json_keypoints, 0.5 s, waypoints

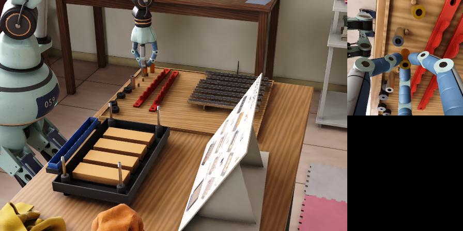R 336 202 854, 0 0 -100, 96 -27 0, 11, tips 0 -13 146, 12 7 146, -12 7 146. Base. Camera 1011 -1388 1585, -29 82 -48, 94 33 -1
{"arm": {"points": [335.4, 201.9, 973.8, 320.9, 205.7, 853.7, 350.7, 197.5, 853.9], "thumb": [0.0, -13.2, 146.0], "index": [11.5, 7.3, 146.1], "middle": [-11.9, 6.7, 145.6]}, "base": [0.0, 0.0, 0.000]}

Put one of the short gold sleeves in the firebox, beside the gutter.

{"arm": {"points": [344.9, 127.4, 1035.7, 336.0, 130.0, 915.7, 355.2, 124.5, 915.8], "thumb": [0.0, -1.2, 139.7], "index": [-3.7, -1.7, 136.7], "middle": [3.3, -1.8, 136.4]}, "base": [-0.2, 0.0, 0.000]}
